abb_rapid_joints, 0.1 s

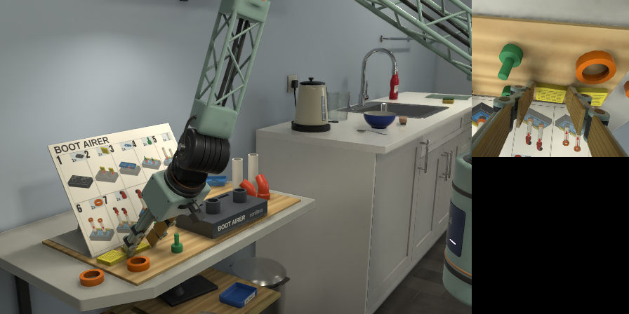R joints -23 56 107 -104 33 154, 899 177 40, 55 -34 -76, 52 85 0, 58. Torso joints 179. Base. Camera 486 1211 518, 17 -96 -24, -99 -17 0
MoveAbsJ [-23.0,55.8,107.3,-104.4,32.8,154.2], vmax, fine, tool0;
g_MoveTo 58.4;
Set_torso [178.8];
Set_base [0.0,0.0,0.0];

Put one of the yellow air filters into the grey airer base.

MoveAbsJ [-23.0,55.7,107.3,-104.4,32.8,154.2], vmax, fine, tool0;
g_MoveTo 50.3;
Set_base [0.0,-0.2,0.0];
